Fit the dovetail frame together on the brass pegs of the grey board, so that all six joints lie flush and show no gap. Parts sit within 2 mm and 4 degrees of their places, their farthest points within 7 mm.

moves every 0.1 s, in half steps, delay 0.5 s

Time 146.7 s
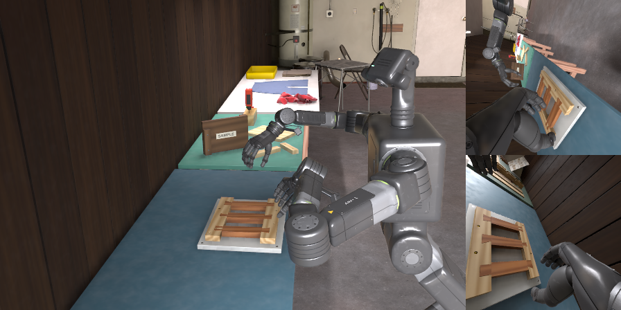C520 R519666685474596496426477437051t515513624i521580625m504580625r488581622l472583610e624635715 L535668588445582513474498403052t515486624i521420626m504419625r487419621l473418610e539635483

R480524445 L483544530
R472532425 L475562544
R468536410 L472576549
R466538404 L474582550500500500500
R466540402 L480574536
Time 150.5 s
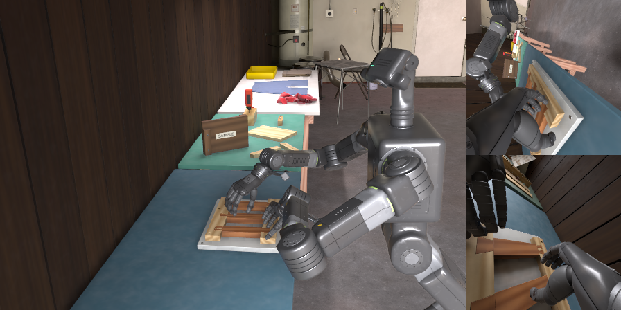C520 R502693639474596496426478437052t516512625i521580625m504580625r488581622l472583610e597666697 L527694603445583513475499403055t515486624i529412626m504420625r487419621l473418610e538651496

hold
R502492498 L502490500
R504480500 L502478496
R509454513 L506456483
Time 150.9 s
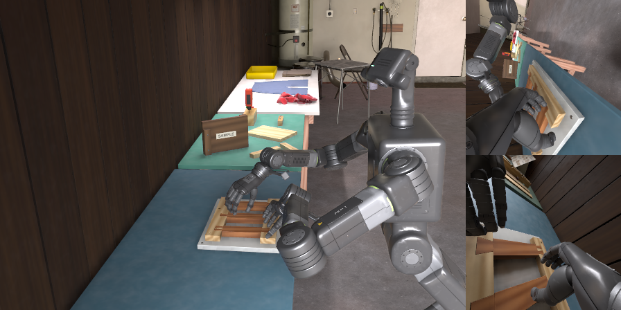C520 R502693639474596496426477437051t515513625i521580625m504580625r488581622l472583610e597666696 L527694603445582513475498403052t515486624i522419625m504420625r487419621l473418610e538651496

R519434528 L510436465
R533424546 L516424443
R544426561 L522426426
R547430568 L523432420
R543440563 L522440424
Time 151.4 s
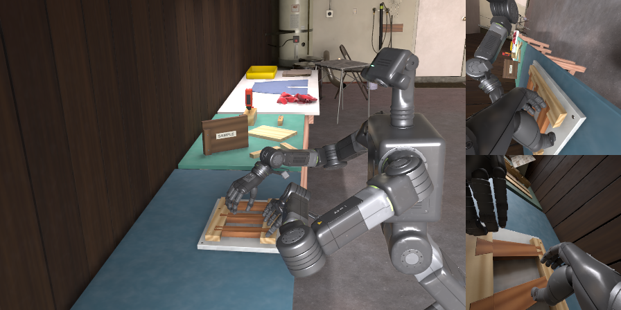C520 R503690639474596496426477437051t515513625i521580625m504580625r488581622l472583610e597664698 L527691602445583513475498403052t515486624i521419626m504420625r487419621l473418610e537648495

R533456548 L516454441
R521470532 L510468461
R511486513 L504486480
R502494504
